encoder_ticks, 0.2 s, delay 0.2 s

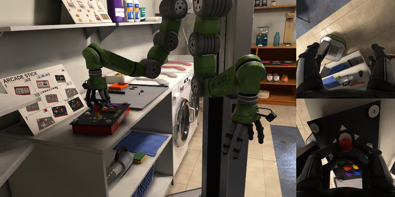R joints -17 19 9 89 110 159 166, 516 -69 106, 0 0 -100, 77 -64 0, 28, tips 18 -21 147, 18 22 147, -18 7 142, -18 -7 142. L joints 89 -21 13 125 106 164 -141, 86 439 75, 0 0 -100, 92 39 0, 126, tips 18 74 147, 18 -74 147, -18 -74 147, -18 74 147. Torso joints 817. Base. Camera 568 1068 477, -24 -93 -29, -96 27 -5
1860,2259,2154,3062,3302,3857,3939,28,18,-21,147,18,22,147,-18,7,142,-18,-7,142,3060,1812,2201,3474,3251,3914,448,126,18,74,147,18,-74,147,-18,-74,147,-18,74,147,817,0,0,2048

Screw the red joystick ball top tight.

1862,2257,2164,3051,3305,3853,3877,26,18,-23,147,18,23,147,-18,8,142,-18,-8,142,3060,1813,2201,3474,3251,3914,448,126,18,74,147,18,-74,147,-18,-74,147,-18,74,147,817,0,0,2048
